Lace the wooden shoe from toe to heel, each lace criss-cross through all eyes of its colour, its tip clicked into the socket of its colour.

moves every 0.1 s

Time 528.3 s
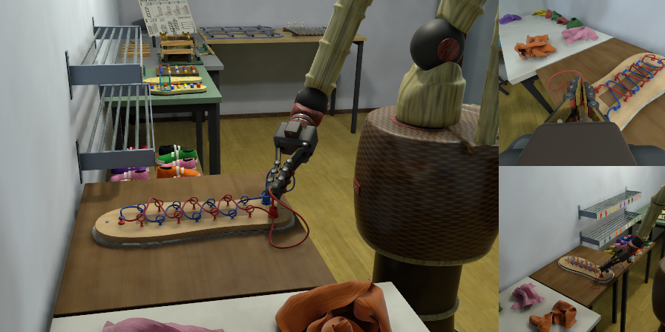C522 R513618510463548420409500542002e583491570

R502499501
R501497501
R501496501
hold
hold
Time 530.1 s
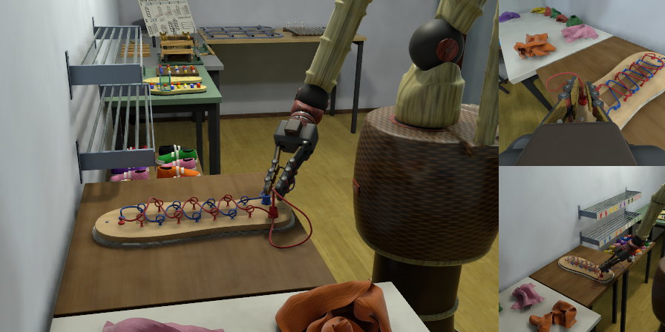C522 R513617510464550421409500542015e585489570

R506488513
R507484516501500500500
R506483515502500500500
R501481509505500498500
R497478503508500496500
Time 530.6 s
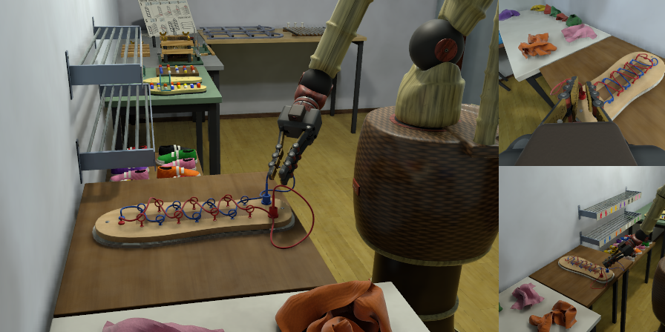C522 R516610516464554424409500542015e590483572

R493471497513499494500
R491465496517499492500
R489460495519500491500
R488460496520500491500
R489465496517500492500
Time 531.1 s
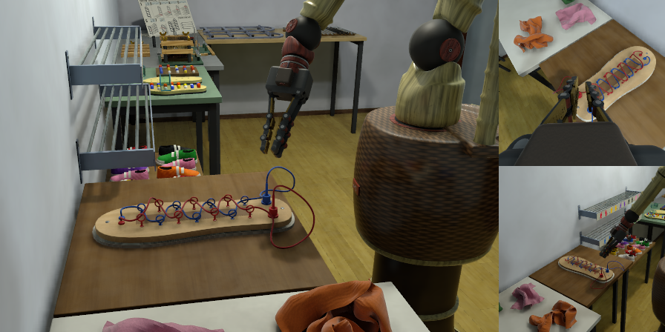C522 R511593514473578444409500542015e596462570

R490471496514500493500
R494480498510500495500
R496486499507499497500
R500493501
R500496500
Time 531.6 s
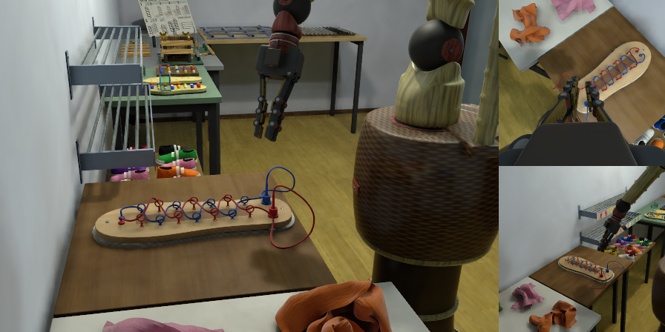C522 R508585513479587455409500542015e593452567

hold
hold
hold
R501498501
hold
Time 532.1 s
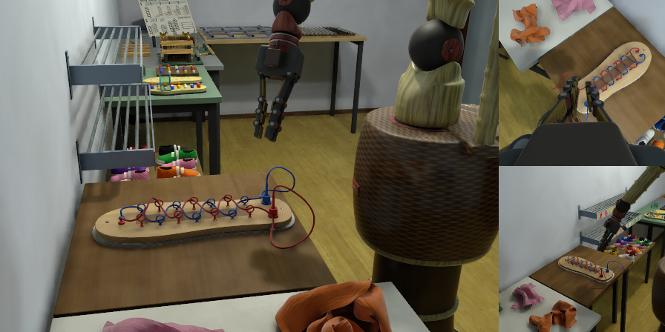C522 R508585513479587455409500542015e593452567

hold
hold
